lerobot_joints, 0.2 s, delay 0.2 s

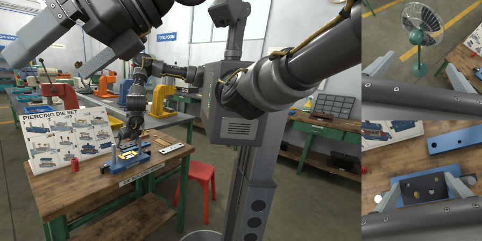R joints 101 -1 -133 106 -71 -17 59, 522 -164 123, 37 -34 -87, -68 -73 0, 93. L joints 28 116 14 140 -65 4 -39, 409 450 530, 80 4 -60, -6 -99 -15, 110. Torso joints 796. Base. Camera 237 702 536, -1 -96 -29, -100 -1 6
{"right_j1.pos": 101.3, "right_j2.pos": -0.9, "right_j3.pos": -132.6, "right_j4.pos": 106.4, "right_j5.pos": -71.4, "right_j6.pos": -16.5, "right_j7.pos": 59.4, "right_grip.pos": 85, "left_j1.pos": 27.9, "left_j2.pos": 116.4, "left_j3.pos": 14.0, "left_j4.pos": 140.4, "left_j5.pos": -65.3, "left_j6.pos": 3.9, "left_j7.pos": -38.6, "left_grip.pos": 100, "t1.pos": 795.8, "forward.pos": 0.0, "left.pos": 0.0, "turn_left.pos": 0.0}

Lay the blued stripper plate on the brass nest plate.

{"right_j1.pos": 97.8, "right_j2.pos": -0.6, "right_j3.pos": -132.0, "right_j4.pos": 104.3, "right_j5.pos": -72.4, "right_j6.pos": -19.1, "right_j7.pos": 58.5, "right_grip.pos": 76, "left_j1.pos": 28.0, "left_j2.pos": 116.3, "left_j3.pos": 13.9, "left_j4.pos": 140.4, "left_j5.pos": -65.4, "left_j6.pos": 4.0, "left_j7.pos": -38.6, "left_grip.pos": 100, "t1.pos": 796.0, "forward.pos": 0.0, "left.pos": 0.0, "turn_left.pos": 0.0}
